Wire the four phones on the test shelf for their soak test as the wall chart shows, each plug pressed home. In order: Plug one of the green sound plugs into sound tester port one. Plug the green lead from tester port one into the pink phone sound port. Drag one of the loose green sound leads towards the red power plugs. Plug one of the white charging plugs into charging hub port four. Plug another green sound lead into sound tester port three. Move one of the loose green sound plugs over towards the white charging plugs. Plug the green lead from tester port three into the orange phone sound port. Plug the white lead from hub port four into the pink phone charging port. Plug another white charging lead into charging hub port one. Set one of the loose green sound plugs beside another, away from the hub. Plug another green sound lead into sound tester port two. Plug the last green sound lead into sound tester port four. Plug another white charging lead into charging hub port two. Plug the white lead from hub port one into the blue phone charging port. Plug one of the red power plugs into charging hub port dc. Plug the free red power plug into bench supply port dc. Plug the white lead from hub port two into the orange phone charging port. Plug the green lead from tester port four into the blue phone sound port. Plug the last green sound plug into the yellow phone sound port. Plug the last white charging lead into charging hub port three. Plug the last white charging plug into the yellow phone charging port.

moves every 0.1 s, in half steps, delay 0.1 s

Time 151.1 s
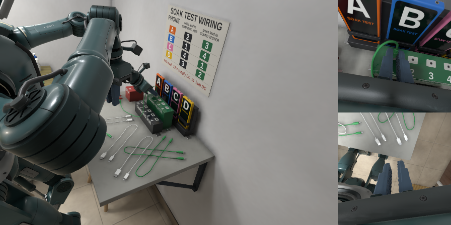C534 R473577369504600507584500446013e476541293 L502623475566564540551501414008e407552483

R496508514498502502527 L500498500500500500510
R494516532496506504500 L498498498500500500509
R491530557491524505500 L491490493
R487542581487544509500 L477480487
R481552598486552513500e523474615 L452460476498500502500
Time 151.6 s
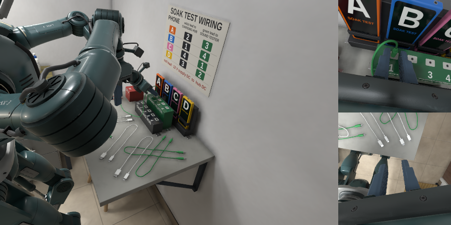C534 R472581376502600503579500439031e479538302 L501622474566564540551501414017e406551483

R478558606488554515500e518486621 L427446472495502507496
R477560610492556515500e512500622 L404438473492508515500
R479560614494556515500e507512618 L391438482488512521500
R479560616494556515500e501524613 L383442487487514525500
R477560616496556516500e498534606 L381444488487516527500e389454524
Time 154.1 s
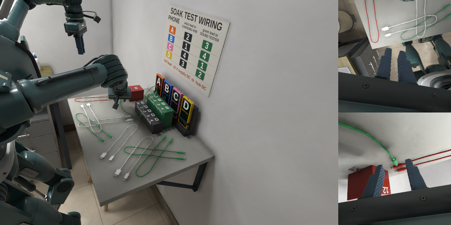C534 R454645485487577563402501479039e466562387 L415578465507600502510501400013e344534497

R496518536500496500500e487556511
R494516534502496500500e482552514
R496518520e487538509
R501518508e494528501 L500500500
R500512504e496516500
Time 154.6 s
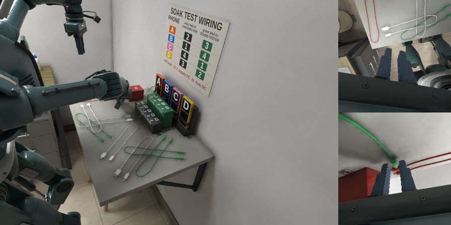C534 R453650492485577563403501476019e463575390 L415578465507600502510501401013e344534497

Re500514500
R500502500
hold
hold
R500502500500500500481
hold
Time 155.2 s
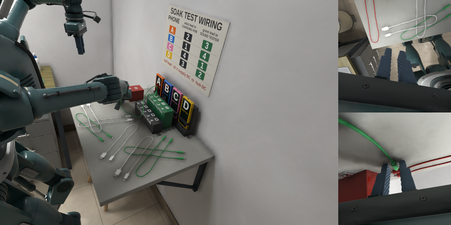C534 R453651492485576563403501476019e463579389 L415578465507600502510501400013e344534497

hold
hold
hold
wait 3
R500486496
R503468490
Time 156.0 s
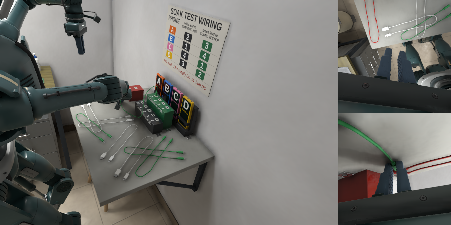C534 R453651492485576563403501476009e463578389 L415578465507600502510501400013e344534497

R508438479498488500500
R512416467496472498500
R517412456485454492500
R520420448472442485500
R525424440466436478500
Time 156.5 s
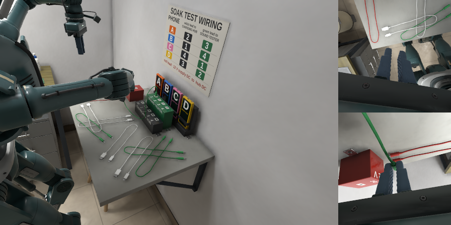C534 R455635485476580555409502458009e471569383 L415578465507600502510501400013e344534497

R531426437467436474500
R541428436467436468500
R549430437472438465500
R561434441476438459500
R575440446481438458500
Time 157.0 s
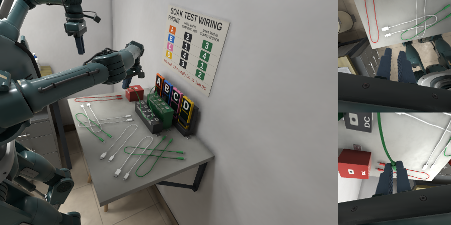C534 R465615468480597514448502415009e466557386 L415578465507600502510501400013e344534497

R587444458485440456500
R599450465491444455500
R608456474497446453500e514454469
R615460481501446454500
R618466487505448454500
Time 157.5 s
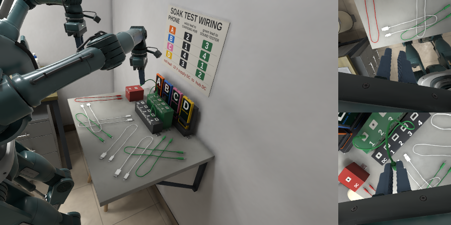C534 R489600457519598501501501400009e466544382 L415578465507600502510501400013e344534497

R620472491511450453500
R617478495517452454500
R611484498521454454500
R592498502521470456500
R570512504520488462500
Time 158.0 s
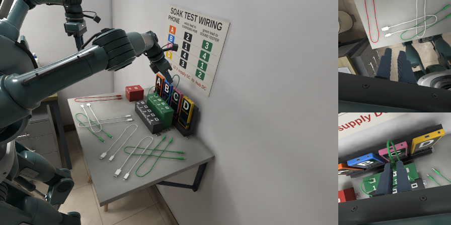C534 R521593454554579529547500412009e476539366 L415578465507600502510501400013e344534497

R540522506515496478500
R519524506
R507516505
R502506502
hold
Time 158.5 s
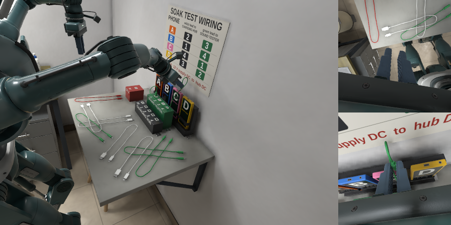C534 R532597455565565540552500415009e479542363 L415578465507600502510501400013e344534497

hold
R500504496
R501508494500502498500
R500510496
R500510500
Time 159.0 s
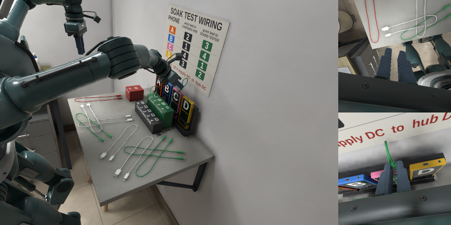C534 R532598455566564539551499414009e479542363 L415578465507600502510501400013e344534497

R502508502
hold
R502502500
R504502502
hold
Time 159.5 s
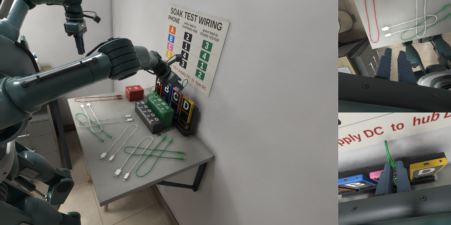C534 R533599455566564539551499414009e479543364 L415578465507600502510501400013e344534497

R504500502
R502502500
hold
R500504498
R500506498
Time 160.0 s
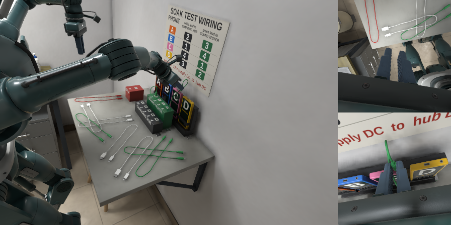C534 R533600455566564539551499414009e479543364 L415578465507600502510501400013e344534497

R498508498
R498508498
R498508498
hold
hold
R496520498
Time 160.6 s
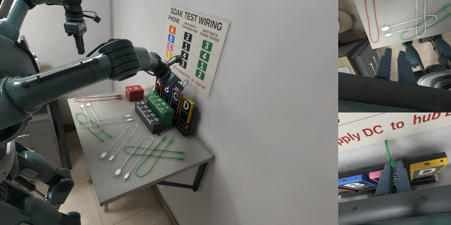C534 R533600455567563540551499414009e479543364 L415578465507600502510501400013e344534497

R496534496e508520499
R494536495e510524497
R494538495
R496534498
R498530500
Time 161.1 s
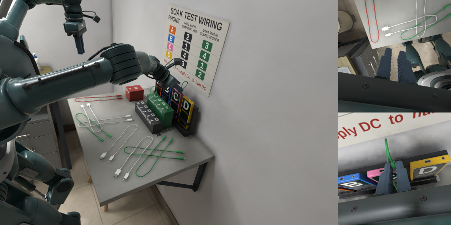C534 R532603455568562540551500414009e480546363 L414578465507600502510501401013e344534497

R500520500
R500508500
R500502500
R500498500
hold
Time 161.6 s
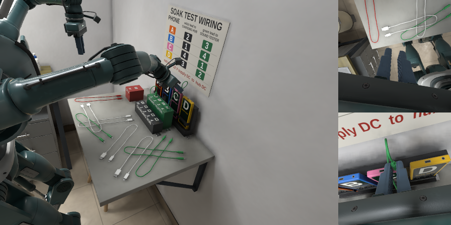C534 R533603455566564539551499414009e480546363 L415578465507600502510501401013e344534497

hold
R500500500500500500510
R500500498500500500509
R491492493
R474482485498500500500
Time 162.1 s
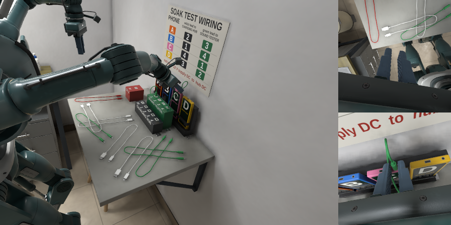C534 R533603455566564539551499414018e480546363 L415578465507600502510501400013e344534497

R443474473495500506500
R412476464493500511482 L500502500500500500503
R387502463490500519500 L498516496500498502500
R373534467485502526500 L497534492500492504500
R368556473483502528500e488490513 L496562485497482506500
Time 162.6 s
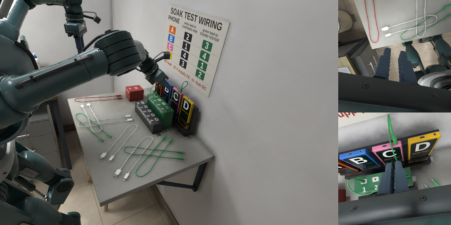C534 R514599448560571536552499414000e479537357 L415579464506600502511501401016e344534497

R368564475483500528500 L492588479497474510500
R368568475483500528500 L489606475497470510500e525512509
R370568475483500528500 L489614473497468510500e533512510
R370568475481500528500 L487616474497466512500e543526515
R370568475480500530500 L487616474495464511500e548544518
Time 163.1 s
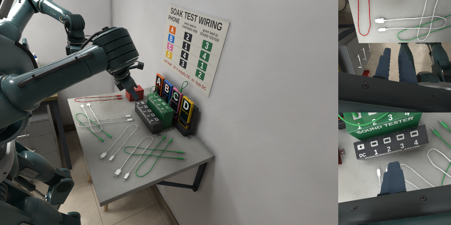C534 R478615441540589523551500414000e477537363 L412604459498600500534500406016e350538499

R374568476480500532500 L489616475493460509500e546564519
R380570478480500534500 L491612477493460509500e540566519
R403572483480500536500 L492598483493462509500e528566515
R435568487480500534500 L495580489493464509500e519558510
R469554492487500523500 L496554496495478506500
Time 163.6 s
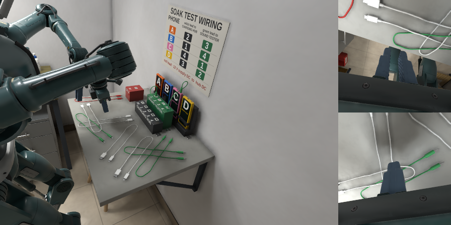C534 R446635436511599506551499414000e475549374 L409635452489599492564500423016e362553504

R490536499495500509500 L500532498498492500500
R498518500 L500514500
L500504500500500500500
hold
hold
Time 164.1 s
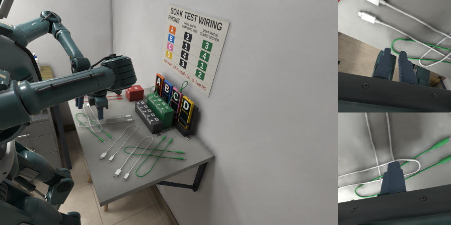C534 R442643435500600500551500414000e475557376 L409643451488599488572500430016e364559504

hold
R500512502 L496516502500504500497e498518502
R500526502 L492532501500510500500e498534504
R500532502 L490538501500512500500
R500530502 L492536499500510500500
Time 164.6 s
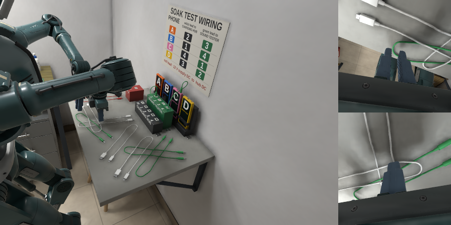C534 R442647435501600500551500414000e475559377 L408648452488599489568500427013e364562505

R500524502 L496528500500506500500
R500516500 L498520500
R500508500 L500510500
L500504500
R500502500
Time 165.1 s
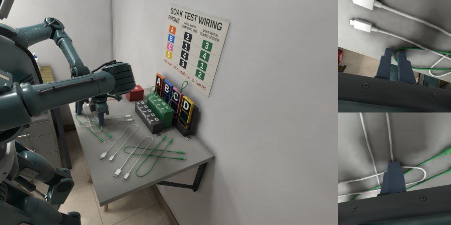C534 R442651435501600500551500414000e475562378 L407653451487599489566500424013e365566505

hold
L500502500500500500487
hold
hold
hold
hold
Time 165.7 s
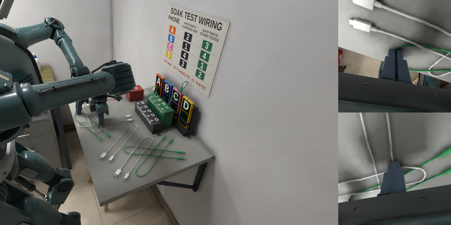C534 R442652435501600500551500414000e475562378 L407653451487599489566500424002e365566505

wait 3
R500502500 L496500504
R500504500 L491498509
L480496520498498502500
L468494531496496502500e429514504
L461492538494496501500
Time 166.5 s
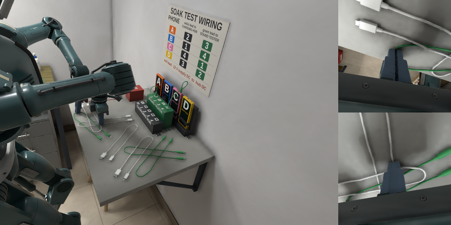C534 R442652435501600500551500414000e475562378 L405653454487598489566500425002e361566505

L459492540494496503500
L461490538494498503500
L461488538492498503500
L461488538490496503500
L461486538488496501500
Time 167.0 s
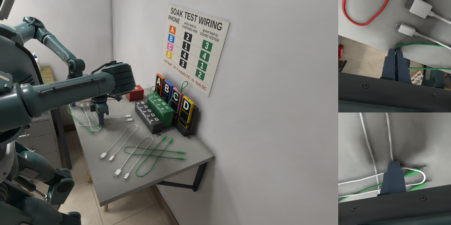C534 R442652435501600500551500414000e475562378 L394650464485597481568497427002e338568504

L461484538488498501500
L463482538490498501500
L465478538490498501500
L465476538488498501500
L466474536488498501500
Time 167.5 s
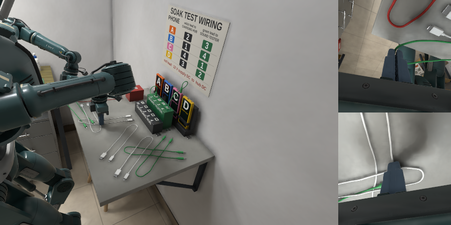C534 R442652435501600500551500414000e475562378 L383645475485594470570489430002e320571497

L468470535490500499500
L470468533490500499500
L472468531490500499500
L477470528492500499500
L481474524494500499500
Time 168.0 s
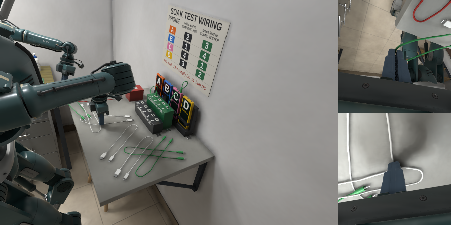C534 R442652435501600500551500414000e475562378 L375637484487591460571481432002e309573491

L488482517496500500500
L493490509496500498500
L498496504
L500498502500500500500
hold
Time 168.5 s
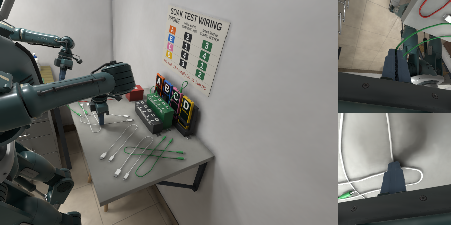C534 R442652435501600500551500414000e475562378 L372632488488589457571477433002e307574489

hold
L493498505
L484492514
L469480529498500498500
L459468542
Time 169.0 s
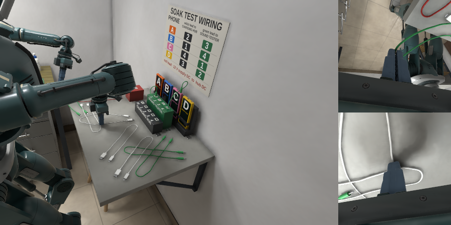C534 R442652435501600500551500414000e475562378 L370631490488589457571477433002e306574488

L457454545500498496500
L461442542501498494500
L476428532501496492500
L494420517503494492500e493480495
L514418504505492493500e500476502
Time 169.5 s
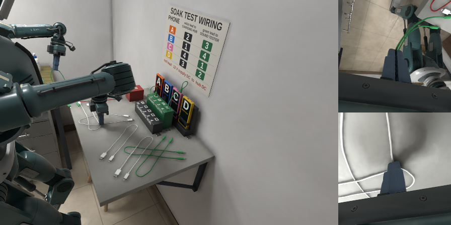C534 R442652435501600500551500414000e475562378 L360617500494590456571473435002e301576483

R500500500 L529420491505492493500
R500488500 L542424485507492493500
R503470494498500502500 L550430482507492495500
R515448478495496507500 L561440477507492495500
R529436457492488513540 L567448473507490495500
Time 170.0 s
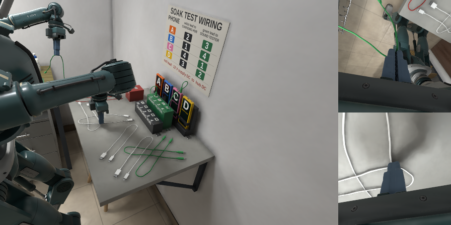C534 R442649435500600499551499414000e475560377 L369596498503592462574472439002e304572487

R550450429488478519500 L576458472508490499500
R565476407481472522500 L580466473508492501500
R572492397479470524500 L583476475508494501500
R574496394479468522500e532510417 L583482479510494503500
R574496394478468520500e522504426 L585488479509494505500
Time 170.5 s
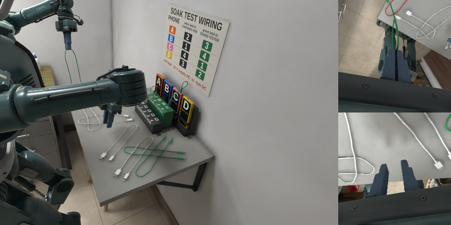C534 R456638414484598485568500426029e486558356 L390585491507595470578476443002e319566497

R574496394474466519500e515504441 L585494479507494505500
R575500392470462519500e509506459 L585498481506496505500
R570506397468460518500 L586502484507496505500
R554518416466460516500 L587502482507496505500
R533532439468464513500 L586504484507496505500
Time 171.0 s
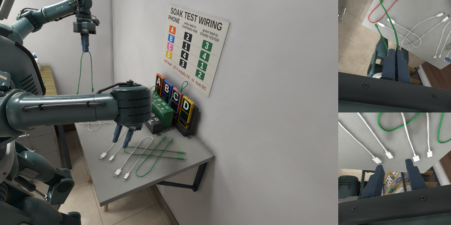C534 R475638385477587456588500453040e490560341 L413583485503597477582484445002e342560504

R516534466479476508500 L584508485507496505500
R504528484 L582510487507496505500
R501516494 L576510486507496507500e576480490
L568510488507498507500e574482486
L557510492507498505500e564488485
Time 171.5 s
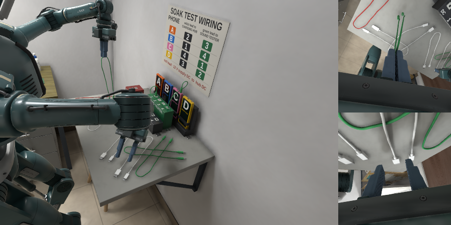C534 R479645376480577439595501470040e490566344 L436585481498599484585493447002e366555503

L547510495506500505500e548488485
R500500500 L537506494504500504500e538478484
L529506495e530482487
L520504498502500502500
L512504499
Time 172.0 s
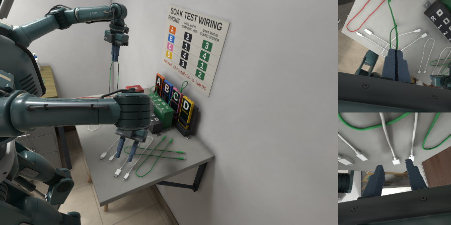C534 R480645376480577439595500470040e490566344 L448588479493599489585500448002e380551499

hold
hold
hold
hold
hold
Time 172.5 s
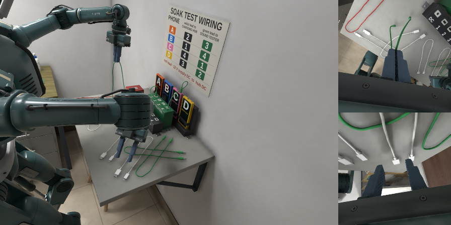C534 R479645376480577439595500470040e490565344 L450588479492599489585501447002e381551499

hold
hold
hold
hold
hold
